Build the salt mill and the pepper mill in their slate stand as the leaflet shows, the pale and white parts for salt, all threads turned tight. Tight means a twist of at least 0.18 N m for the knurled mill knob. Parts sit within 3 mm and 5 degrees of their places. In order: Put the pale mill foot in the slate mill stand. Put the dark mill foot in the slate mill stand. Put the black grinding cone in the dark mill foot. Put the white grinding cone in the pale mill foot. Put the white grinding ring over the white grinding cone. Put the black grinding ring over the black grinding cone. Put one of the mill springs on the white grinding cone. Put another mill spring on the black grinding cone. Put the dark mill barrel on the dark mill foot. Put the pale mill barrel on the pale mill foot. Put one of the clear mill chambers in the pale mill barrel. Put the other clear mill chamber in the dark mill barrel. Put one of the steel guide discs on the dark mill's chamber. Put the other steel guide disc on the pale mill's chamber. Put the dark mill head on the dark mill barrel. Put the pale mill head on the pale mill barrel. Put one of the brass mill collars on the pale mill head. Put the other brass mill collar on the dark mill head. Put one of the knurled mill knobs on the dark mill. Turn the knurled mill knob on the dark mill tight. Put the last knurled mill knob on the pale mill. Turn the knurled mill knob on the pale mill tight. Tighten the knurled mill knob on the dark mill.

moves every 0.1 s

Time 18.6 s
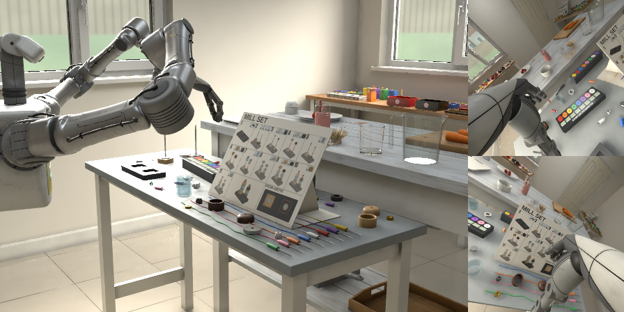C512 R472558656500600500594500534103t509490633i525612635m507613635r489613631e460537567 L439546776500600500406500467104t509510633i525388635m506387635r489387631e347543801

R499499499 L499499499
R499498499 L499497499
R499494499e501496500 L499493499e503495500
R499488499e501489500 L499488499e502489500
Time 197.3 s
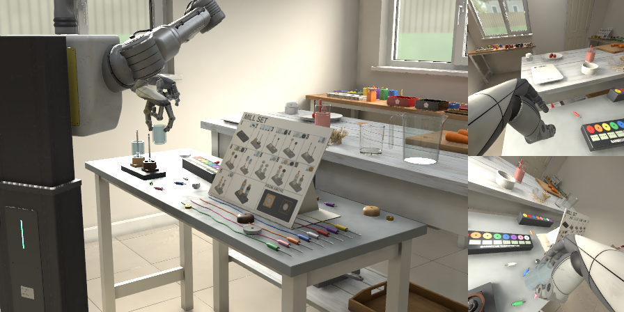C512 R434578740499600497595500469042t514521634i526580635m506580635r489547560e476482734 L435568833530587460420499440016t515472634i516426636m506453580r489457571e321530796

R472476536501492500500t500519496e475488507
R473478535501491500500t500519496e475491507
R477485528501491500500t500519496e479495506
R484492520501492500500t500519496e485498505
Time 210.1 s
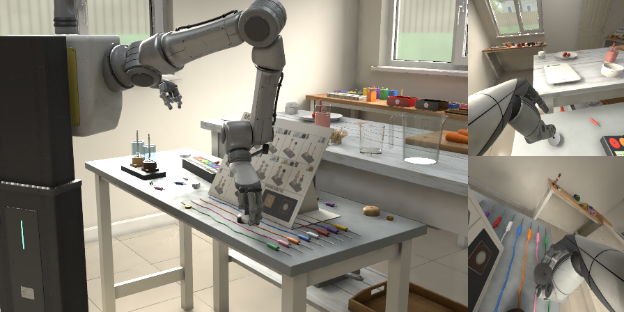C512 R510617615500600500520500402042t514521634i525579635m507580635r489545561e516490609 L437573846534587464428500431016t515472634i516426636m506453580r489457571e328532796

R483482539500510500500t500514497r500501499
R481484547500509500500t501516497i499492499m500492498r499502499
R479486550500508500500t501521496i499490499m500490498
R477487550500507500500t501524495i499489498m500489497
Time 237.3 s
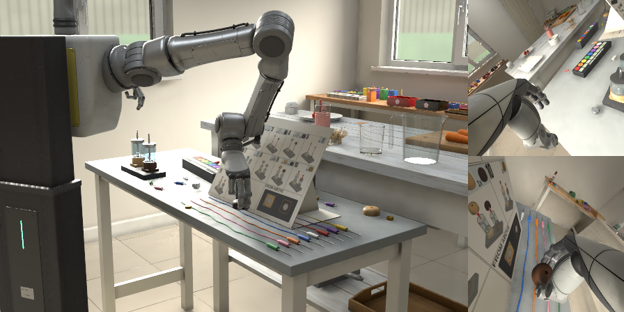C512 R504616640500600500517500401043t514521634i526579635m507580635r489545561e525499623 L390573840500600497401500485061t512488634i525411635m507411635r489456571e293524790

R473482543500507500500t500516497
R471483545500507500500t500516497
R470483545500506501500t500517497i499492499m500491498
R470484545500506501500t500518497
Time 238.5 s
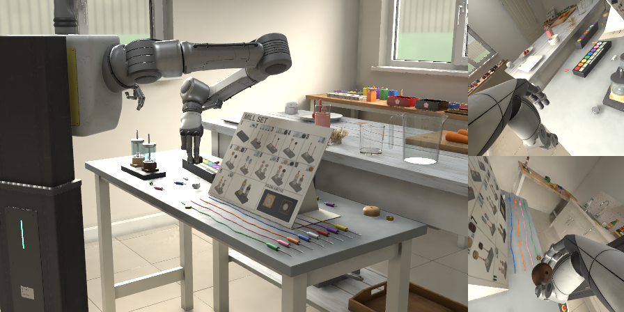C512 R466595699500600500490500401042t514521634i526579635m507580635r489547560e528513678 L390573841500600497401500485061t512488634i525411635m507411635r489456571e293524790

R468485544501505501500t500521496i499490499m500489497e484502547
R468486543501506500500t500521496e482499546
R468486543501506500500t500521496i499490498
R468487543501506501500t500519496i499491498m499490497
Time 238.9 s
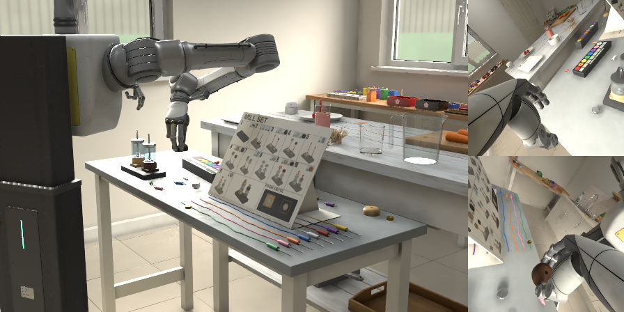C512 R453589717500600500482500402042t514521634i526579636m507580635r489547560e521513697 L390573841500600497401500485061t512488634i525411635m507411635r489456571e293523790

R468488543501506501500t500517496i499492498m499491497
R467488543501506501500t500516497i499493499m500492498
R467488543501506500500t500516497
R467489543501506500500t500518497m500491498
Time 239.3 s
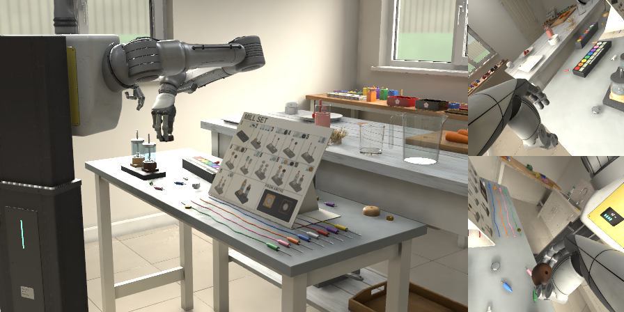C512 R439584736500600499473500404042t514521634i526579636m507580635r489547560e510514714 L390573841500600497401500485061t512488634i525411635m507411635r489456571e293523790

R468489543501506500500t500518496
R468490543501507500500t500517496
R468491544501507501500t500516497m500491497
R467492544501507501500t500516497
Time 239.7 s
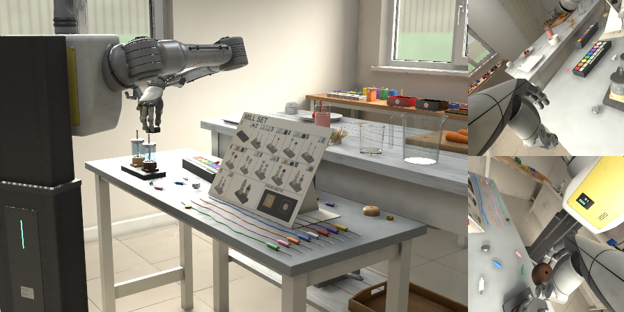C512 R426580755500600499464499407042t514521634i526579636m507580635r489547560e497514727 L390573841500600497401500485061t512488634i525411635m507411635r489456571e293523790

R469493542502508500500t500517497i498492498
R474497534502509500500t500518496
R481501525502509500500t500518496
R490502514501506500500t500520496i499491498m500490497
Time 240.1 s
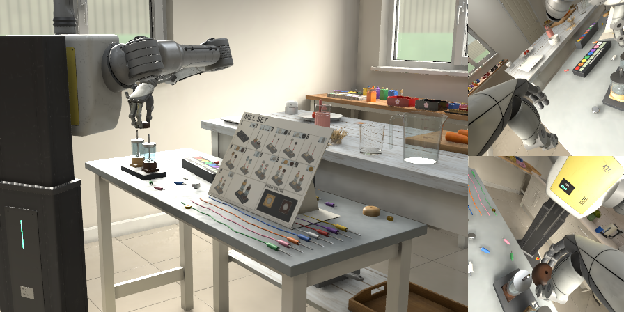C512 R415579768500600499453500412042t514521634i526579635m507580635r489547560e485516736 L389573841500600497401500485061t512488634i525411635m507411635r489456571e293523790

R497501506501503500500t500521496i499490498
R500501501t500522495m499489497
Rt500522495
R500500499t500521496
Rt500521496
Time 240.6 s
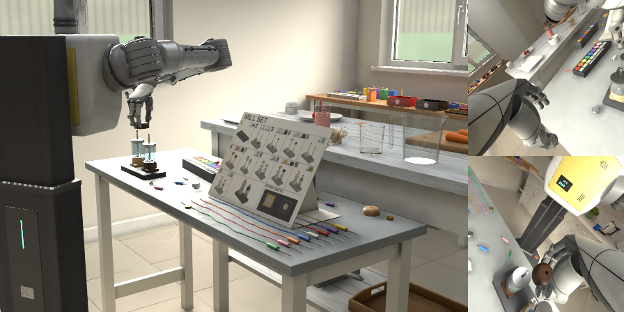C512 R415580769500600500452500412042t514521634i526579635m506580635r489547560e483516737 L390573841500600497401500485061t512488634i525411635m507411635r489456571e293523790

Rt500521496m500490497
Rt500520496i499491498
Rt500519496
Rt500519496
Rt499519496
Rt499519496m500491497
R501499498t499519496
R502499498t499519496
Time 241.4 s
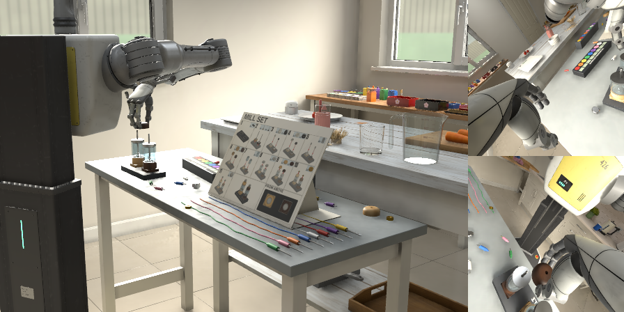C512 R415580769500600500452500412042t514521634i526579635m507580635r489547560e484516737 L390573841500600497401500485061t512488634i525411635m507411635r489456571e293523790

Rt499520496
Rt499520496
Rt499520496m500490498
Rt499520496
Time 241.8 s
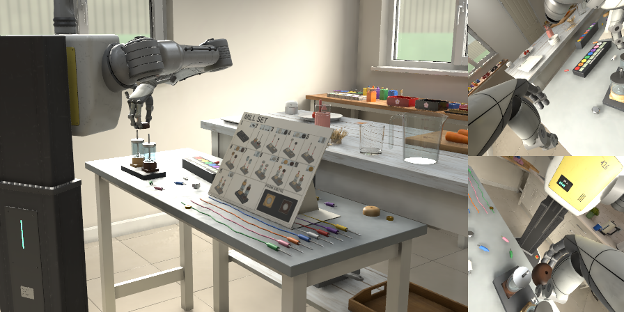C512 R415580769500600500452500412042t514521634i526579635m507580635r489547560e484516736 L390573841500600497401500485061t512488634i525411635m507411635r489456571e293523790

R504499496t499520496
R511500492t499519496m500490497
R515504489t499519496i498492499
R514508490t499518496m500491497
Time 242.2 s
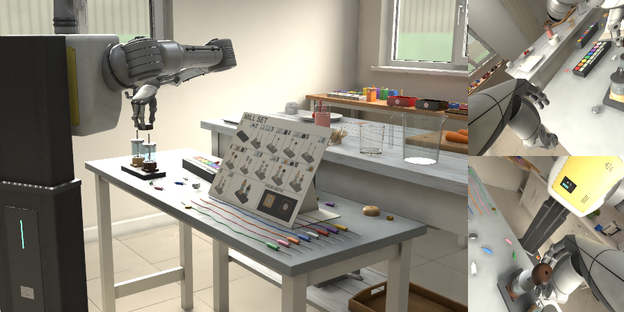C512 R419581767500600500452500412042t514521634i526579635m507580635r489547560e487516734 L390573841500600497401500485061t512488634i525411635m507411635r489456571e293523790

R510510493t499518496
R504509496t499518496
R501509498t499518496
R500510499t499518496
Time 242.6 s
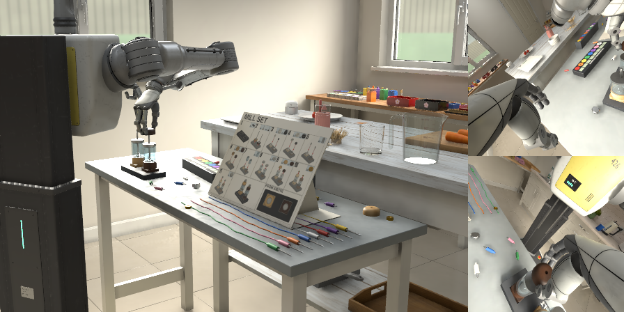C512 R421586765500600500452500412042t514521634i526579635m507580635r489547560e489518733 L390573841500600497401500485061t512488634i525411635m507411635r489456571e293523790

R501513498t499519496i499491498e497506502
R501516498t499519496m500490497
R500516499t499519496
R500513499t499520496
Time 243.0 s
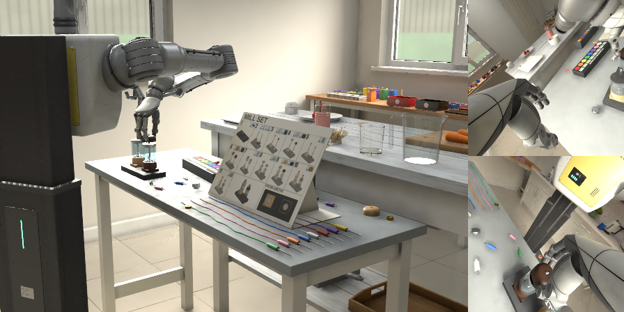C512 R421592765500600500452500412042t514521634i526579635m507580635r489547560e488521733 L390573841500600497401500485061t512488634i525411635m507411635r489456571e293523790

R500508499t499520496
Rt499520496
R501500498t499520496
Rt499519496
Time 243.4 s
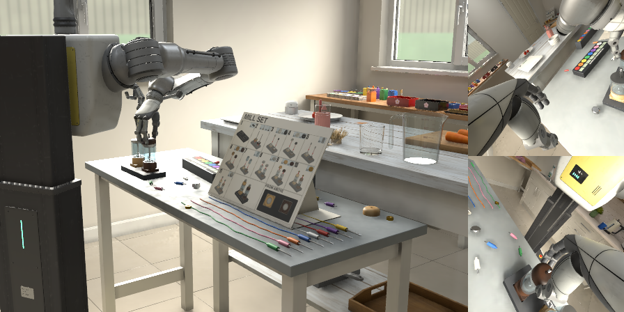C512 R421594765500600500452500412042t514521634i526579635m507580635r489547560e488523733 L390573841500600497401500485061t512488634i525411635m507411635r489456571e293523790

Rt499519496
Rt499519496
Rt499519496
Rt499510499i499496500m500495499
Rt500501500i500500501m500499500
Rt500499500i500501500m500501500
hold
Ri500501500m500501500
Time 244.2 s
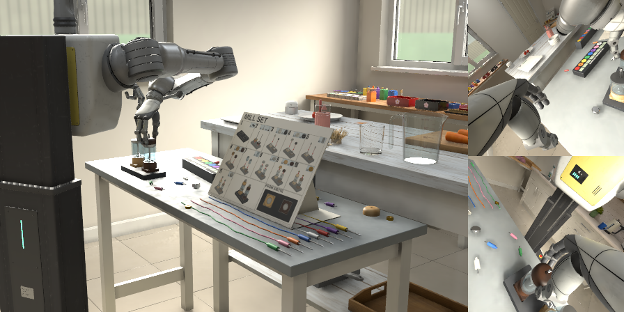C512 R421594765500600500452500412046t513518634i526581636m507582635r489547560e488523733 L390573841500600497401500485061t512488634i525411635m507411635r489456571e293523790

Rt500499500i500501500m500501500
Rt499496500i500505500m500505500
Rt499492500i500508500m500508500r500498505
Rt499495500r500497507
Rm499503500r500497507
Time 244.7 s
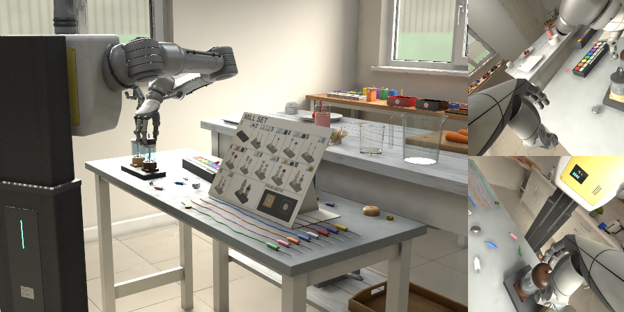C512 R421594765500600500452500412060t512512634i526588636m507589635r489544566e488523733 L390573841500600497401500485061t512488634i525411635m507411635r489456571e293523790

Rr500499505
Rr500500504
R497493500
R493483503
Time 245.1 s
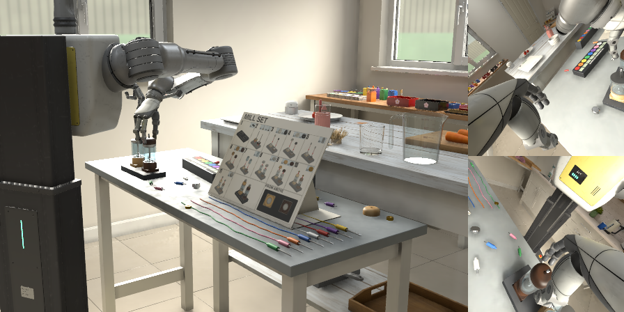C512 R420592766500600500452500412061t512512634i526589636m507589635r489544571e488522734 L390573841500600497401500485061t512488634i525411635m507411635r489456571e293523790

R494477504500498500500
R500479502500495500500
R517488497500491500500
R540497493500488500500
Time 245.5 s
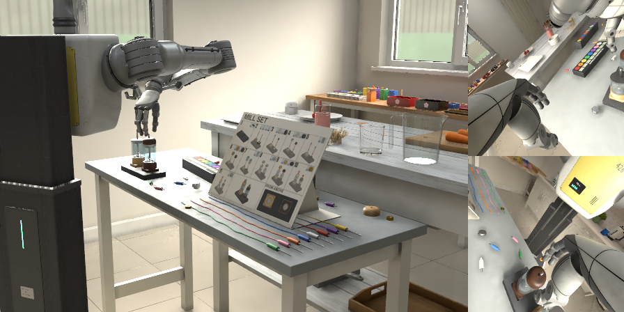C512 R424585767500600500461500408061t512512634i526589636m507589635r489544571e487518734 L389573841500600497401500485061t512488634i525411635m507411635r489456571e293523790

R557504489500488500500
R564508487500489500500
R567509486500490500500
R566509485500490500500
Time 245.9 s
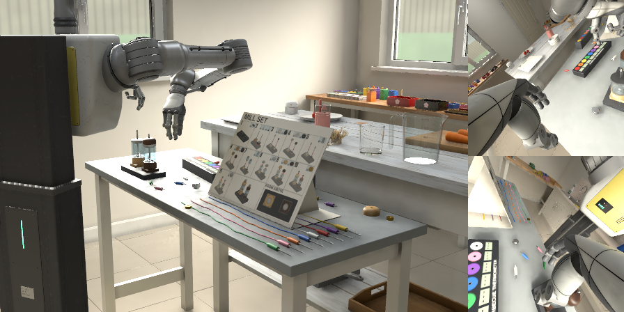C512 R447588762499600500474500403061t512512634i526589636m507589635r489544571e500517724 L390573841500600497401500485061t512488634i525411635m507411635r489456571e293523790

R566509484500490499500
R566509484500491499500
R567509484500492499500
R567509483500492499500e519493475
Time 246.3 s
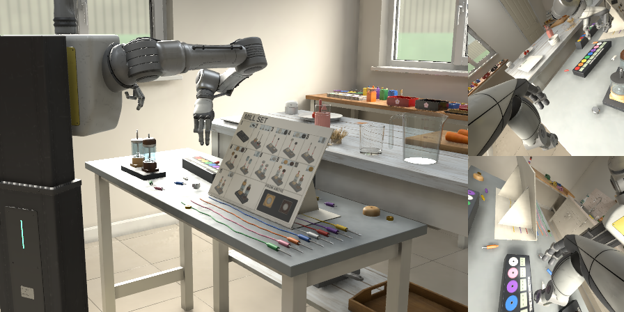C512 R475592756499600501487501401061t512512634i526589636m507589635r489544571e511515712 L390573841500600497401500485061t512488634i525411635m507411635r489456571e292523790

R566509482500491499500
R566508481500491499500
R565507479500491499500
R565507477500491499500
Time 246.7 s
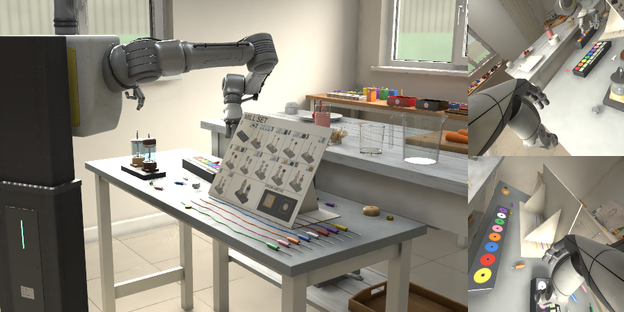C512 R505596747499600501502501400061t512512634i526589636m507589635r489544571e519512700 L390573841500600497401500485061t512488634i525411635m507411635r489456571e292524790

R564506475500490499500
R563505472500490499500
R560503468500489498500
R557501462500488498500
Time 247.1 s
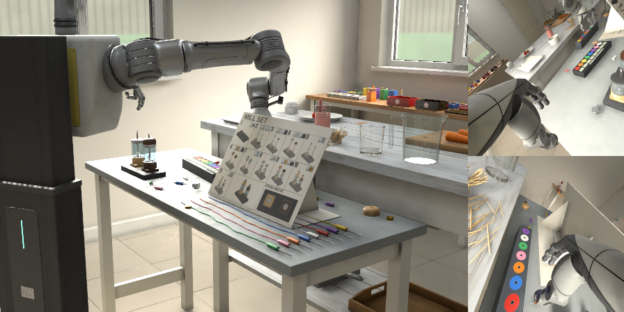C512 R528598737499600500515500401061t512512634i526589636m507589635r489544571e525510687 L390573841500600497401500485061t512488634i525411635m507411635r489456571e293524790

R553499456500487499500
R549497452500487499500e509485462
R545496448500487499500e508486457
R541495446500488499500e506488454
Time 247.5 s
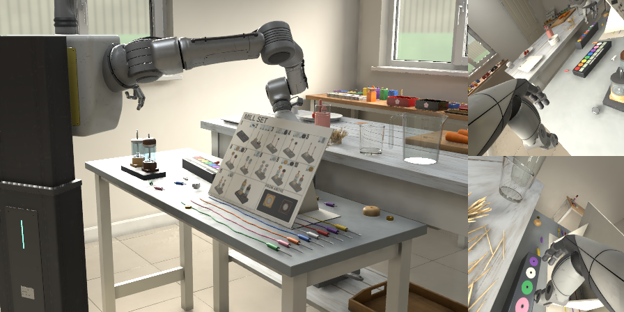C512 R552597715499600500535500406061t512512634i526589636m507589635r489544571e529504669 L390573840500600497401500485061t512488634i525411635m507411635r489456571e293523790

R539497443500489499500e503488454
R537497443500489499500
R537498444500489500500
R537499444500490500500
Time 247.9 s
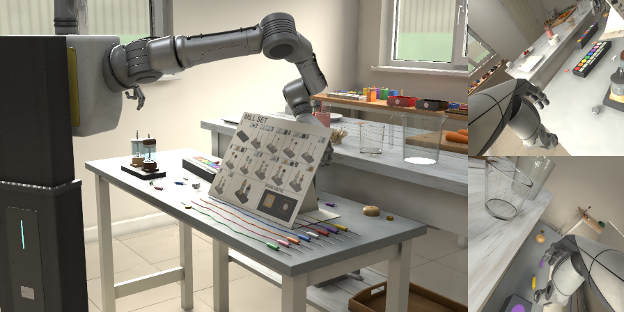C512 R566597694499600500548501412061t512512634i526589636m507589635r489544571e530499648 L390573840500600497401500485061t512488634i525411635m507411635r489456571e293524790

R537501444500490499500
R537503444500490499500
R537506444500490499500
R537509445500490499500
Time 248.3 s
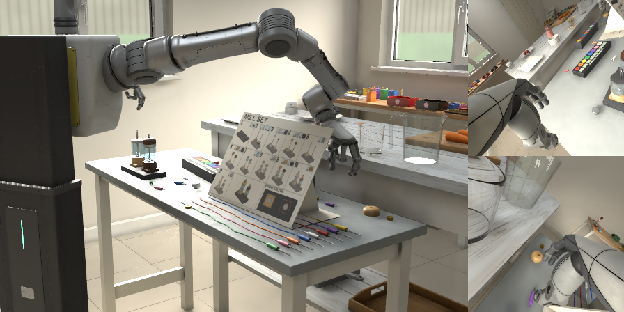C512 R584599667499600500562501422061t512512634i526589636m507589635r489544571e527497632 L390573840500600497401500485061t512488634i525411635m507411635r489456571e293524790

R535514447500489499500
R533522450500488499500
R527527460500489499500
R516528476500491499500
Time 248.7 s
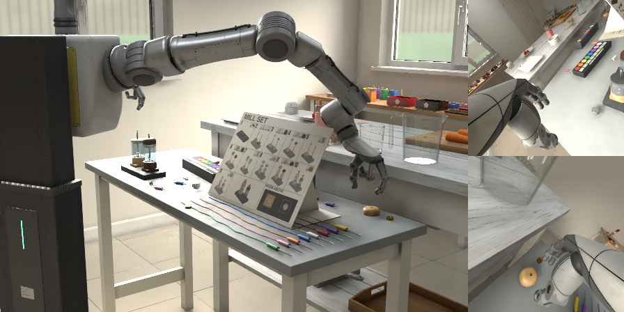C512 R597608650499600499573501432061t512512634i526589636m507589635r489544571e526500627 L390573840500600497401500485061t512488634i525411635m507411635r489456571e293524790

R507522489501494499500
R502512496
R499504499
R498501499500500499500
